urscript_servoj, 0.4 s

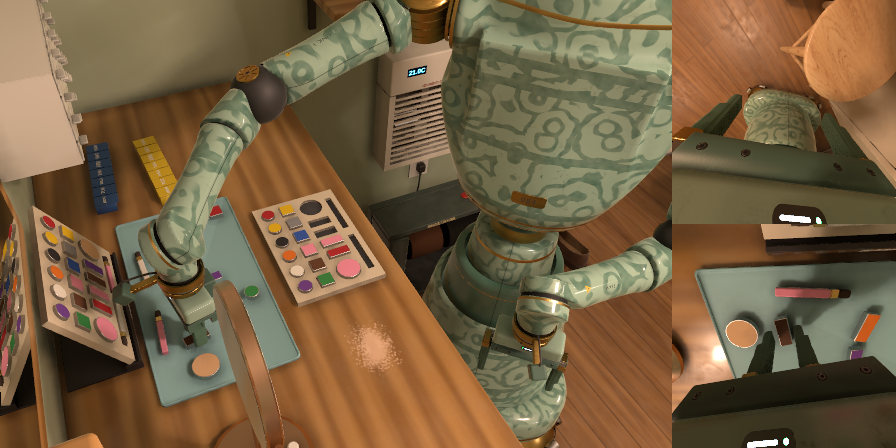R joints 70 47 -72 55 104 -93 68, 561 -449 830, 0 0 -100, -56 -83 0, 27. L joints 17 8 -46 93 51 -117 85, 346 59 686, 0 0 -100, 0 -100 0, 110. Torso joints 324. Base. Camera 1029 -32 1651, -67 -25 -70, -36 93 1
servoj([1.2291, 0.8185, -1.2496, 0.9525, 1.8143, -1.6290, 1.1893]) # right
rq_move(191) # right
servoj([0.2999, 0.1325, -0.7947, 1.6308, 0.8934, -2.0336, 1.4792]) # left
rq_move(0) # left
set_torso([0.324])
set_base([0.000, 0.000, 0.0000])

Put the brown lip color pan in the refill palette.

servoj([1.2189, 0.8089, -1.2482, 0.9367, 1.8042, -1.6122, 1.1763]) # right
set_base([0.000, 0.000, -0.0002])
